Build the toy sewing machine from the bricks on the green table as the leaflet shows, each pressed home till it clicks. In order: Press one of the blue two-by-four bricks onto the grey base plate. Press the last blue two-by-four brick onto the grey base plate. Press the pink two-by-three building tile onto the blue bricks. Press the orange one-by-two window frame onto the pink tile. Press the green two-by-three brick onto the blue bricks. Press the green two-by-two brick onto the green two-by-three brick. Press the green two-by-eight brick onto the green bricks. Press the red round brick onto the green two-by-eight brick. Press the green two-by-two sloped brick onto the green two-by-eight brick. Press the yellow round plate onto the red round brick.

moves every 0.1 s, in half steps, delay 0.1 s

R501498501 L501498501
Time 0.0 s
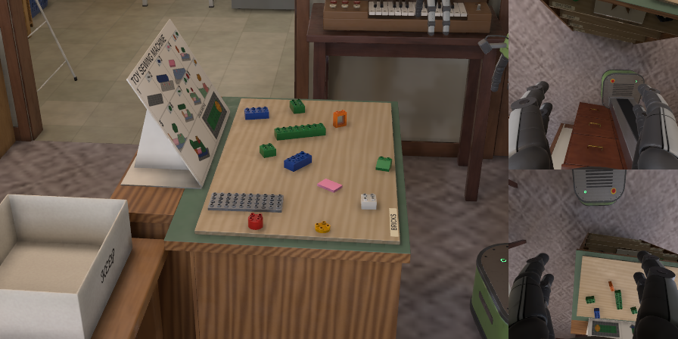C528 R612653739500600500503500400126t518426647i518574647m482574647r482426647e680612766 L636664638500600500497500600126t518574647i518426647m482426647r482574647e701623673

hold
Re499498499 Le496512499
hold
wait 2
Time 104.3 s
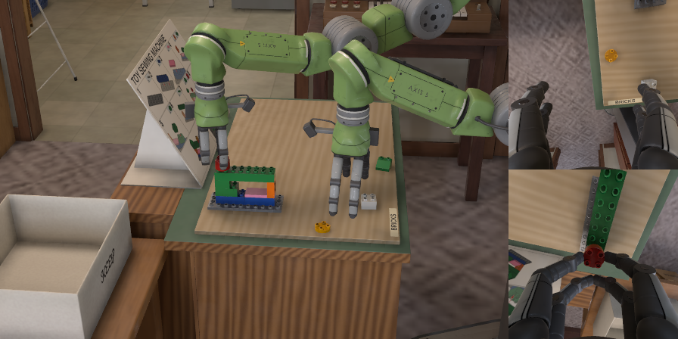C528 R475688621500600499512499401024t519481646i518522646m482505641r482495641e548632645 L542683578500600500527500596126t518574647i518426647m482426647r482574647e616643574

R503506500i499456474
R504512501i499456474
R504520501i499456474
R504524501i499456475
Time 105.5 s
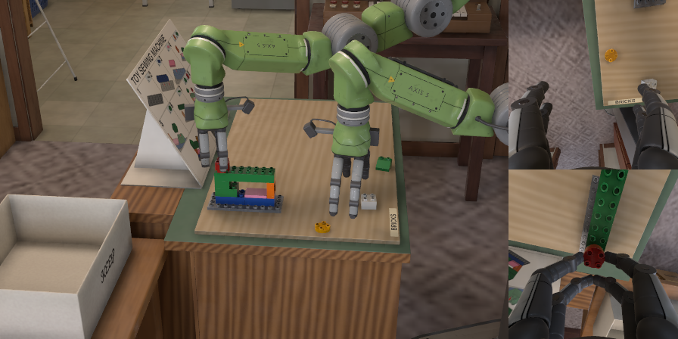C528 R475689620501600500512499401025t519481646i518522646m482505641r482495641e548632645 L542683578500600500527500596126t518574647i518426647m482426647r482574647e616643574

Rt500498500i500501500m500501500r500499500
Rt500498500i500501500m500501500r500498500
Rt500495499i500504499m500508501r500492501
Rt500489500i500511500m500519504r500482504
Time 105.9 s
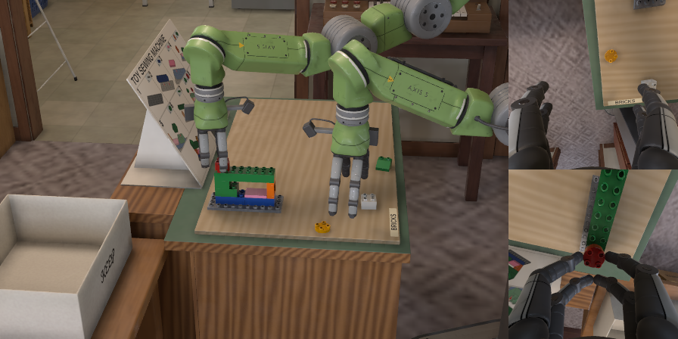C528 R475689620500600500512500401031t519478647i518525647m482508642r482492642e548632644 L542683578500600500527500596126t518574647i518426647m482426647r482574647e616643574

R503492503t499490500m500521504r500479504 L505500507t500495500i500505500m500505500r500495500
R503478503i500506500m500518503r500483503 L510502519500502500500t500489500i500511500m500511500r500489500
R508462512i500501500r500490502 L518506537500510500500t500488500i500512500m500512500r500488500
R517446532i500499500m500506501r500494501 L524508554500520500500t500490500i500511500m500511500r500489500
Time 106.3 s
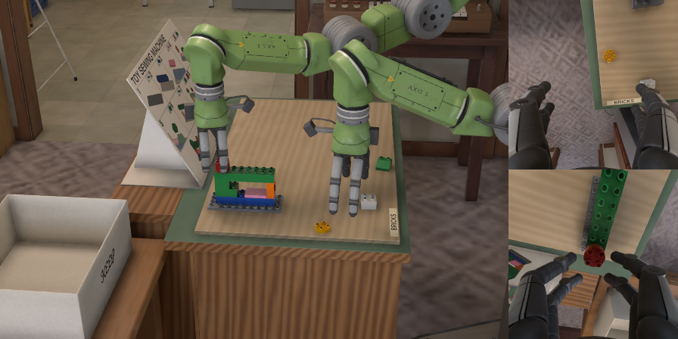C528 R475686621500600500512500401051t518467646i518534647m482529646r482471646e548632645 L543684580500600500528500596116t518566647i518434647m482434647r482566647e617643575

R530448556 L528508562500530500500t500493500i500511500m500511500r500489500
R542464580 L526508561500536500500t500495500i500511500m500511500r500489500
R550484595 L523508558500538500500t500495500i500511500m500511500r500489500
R550496600 L523508555500538500500t500494500i500511500m500511500r500489500
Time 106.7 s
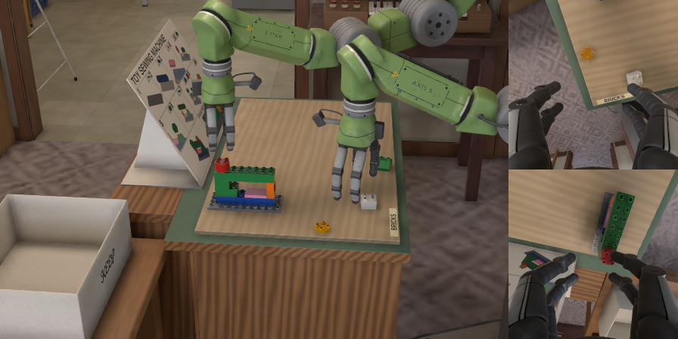C528 R480678631499600500512500401050t518467646i518534647m482532646r482468646e552636650 L547685591500600500545500589096t518557647i518445647m482445647r482554647e620645577

R550500600 L523508552500538500500t500493500i500511500m500511500r500489500
R550502600 L523508552501538499500t500492500i500511500m500511500r500489500
R551502599 L523508552503538500500t500491500i500512500m500512500r500488500
R551500599 L523508552503540500500t500491500i500505500m500505500r500495500
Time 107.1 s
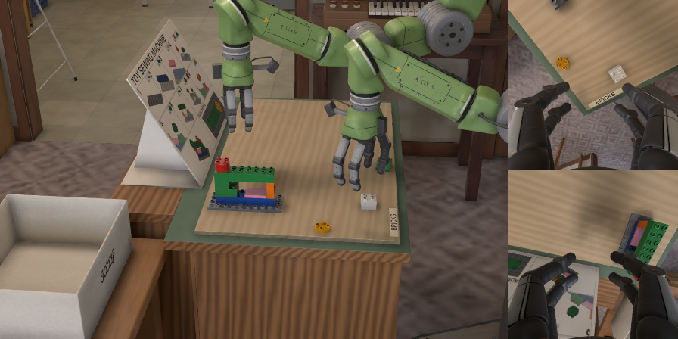C528 R490678653499600500512500401050t518467646i518533647m482533646r482467646e564642663 L552687604500600499570500571072t518548647i518460647m482460647r482540647e622647580

R551500599 L523508552500540500500t500491500i500505500m500505500r500495500
R550500600 L523506552500538500500t500491500i500503500m500503500
R550502600 L523508552500538500500t500498499i500507499m500507499r500493499
R550500598 L523508552503538500500t500489497i500520495m500520495r500480495
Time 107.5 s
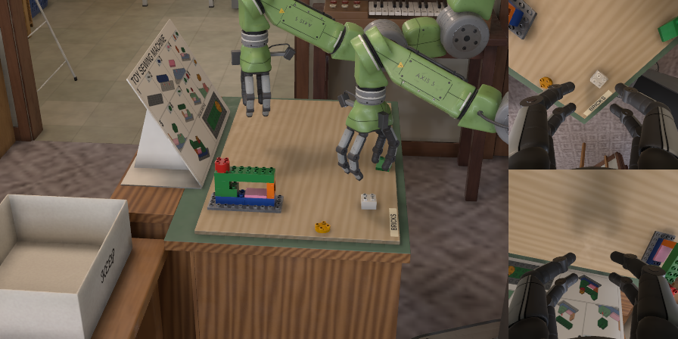C528 R499678671499600500512500401050t518467646i518533647m482533646r482467646e572643669 L556689613500600499585500552057t518538647i518465647m482465647r482535647e623648582

R550500598 L523508552503538500500t500496500i500500499m500500499r500499500
R550500598 L524508551500538500500i500495501m500495501r500505501
R550500598 L523508550500538500500
R550500598 L523508552500540500500
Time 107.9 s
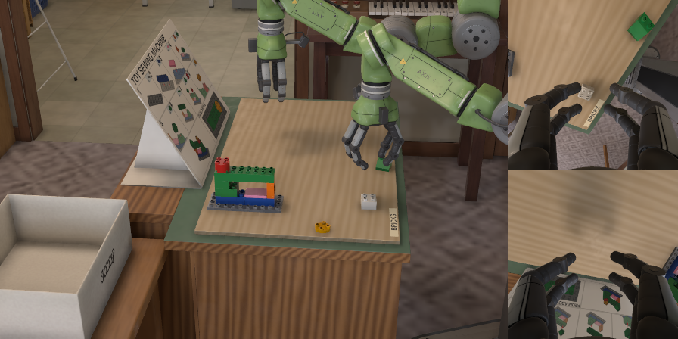C528 R509678692500600500512500401050t518467646i518533647m482533646r482467646e579643676 L560691625500600500596500527044t518532646i518472645m482472645r482528646e623649585

R548500593 L523506552503540500500
R545500585 L523508552501538501500
R537498570 L523508550500538500500
R528498549 L523508552500538500500
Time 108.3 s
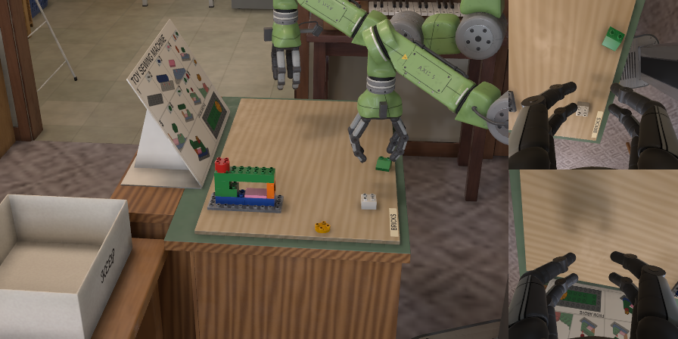C528 R519678713500600500512500401050t518467646i518533647m482533646r482467646e585642684 L565693637500600499600500496049t518533647i518467647m482467647r482533647e622651590

R517498529 L523510555501536499500
L528514562503532500500
L526518558501526501500
L519520541501514501500
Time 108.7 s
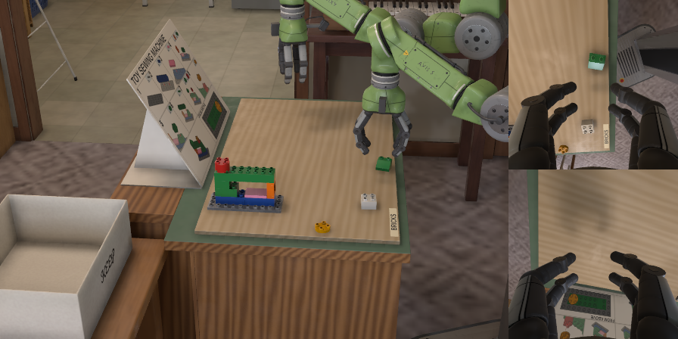C528 R521678719500600500512500401050t518467646i518533647m482533646r482467646e586642685 L569695647500600499597500474049t518533647i518467647m482467647r482533647e621652595

L511518523
hold
hold
R503498500
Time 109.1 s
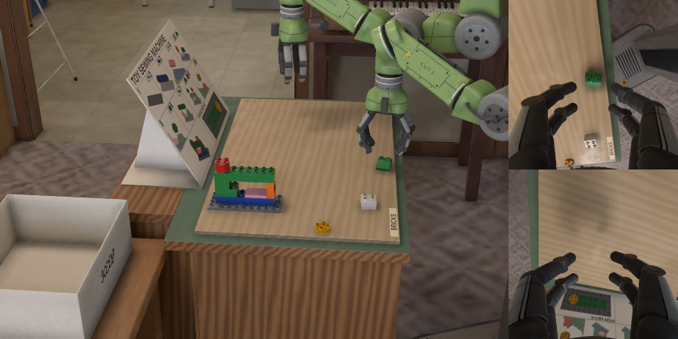C528 R521678719500600500512500401050t518467646i518533647m482533646r482467646e586642685 L571698654500600500595500468049t518533647i518467647m482467647r482533647e621653598

hold
hold
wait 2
R503498497
R504498496
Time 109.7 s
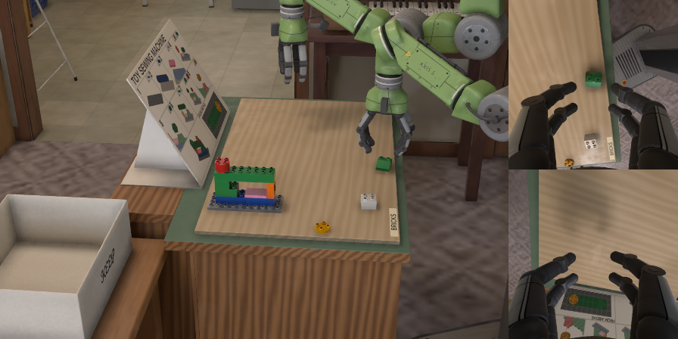C528 R521678719500600500512500401050t518467646i518533647m482533646r482467646e586642685 L571698654500600500595500468049t518533647i518467647m482467647r482533647e621653597

hold
R503498497
hold
hold
L501510499500504500500
